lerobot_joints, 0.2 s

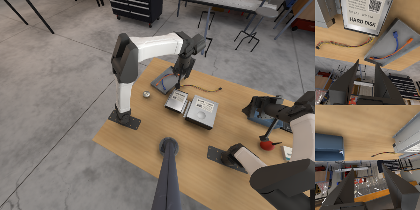R joints -25 -33 136 41 58 -37, 305 -337 122, 68 28 -68, -39 92 -1, 75. L joints 38 17 83 57 104 31, 392 62 129, 43 -4 -90, 8 100 -1, 45. Camera -99 24 628, 46 17 -87, 36 -93 0
{"right_j1.pos": -24.8, "right_j2.pos": -33.1, "right_j3.pos": 136.1, "right_j4.pos": 40.6, "right_j5.pos": 57.5, "right_j6.pos": -37.1, "right_grip.pos": 100, "left_j1.pos": 38.2, "left_j2.pos": 17.4, "left_j3.pos": 83.3, "left_j4.pos": 57.2, "left_j5.pos": 103.8, "left_j6.pos": 31.3, "left_grip.pos": 60}

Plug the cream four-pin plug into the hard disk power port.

{"right_j1.pos": -24.8, "right_j2.pos": -33.1, "right_j3.pos": 136.1, "right_j4.pos": 40.6, "right_j5.pos": 57.5, "right_j6.pos": -37.1, "right_grip.pos": 100, "left_j1.pos": 38.8, "left_j2.pos": 16.2, "left_j3.pos": 82.9, "left_j4.pos": 57.2, "left_j5.pos": 105.0, "left_j6.pos": 31.0, "left_grip.pos": 60}
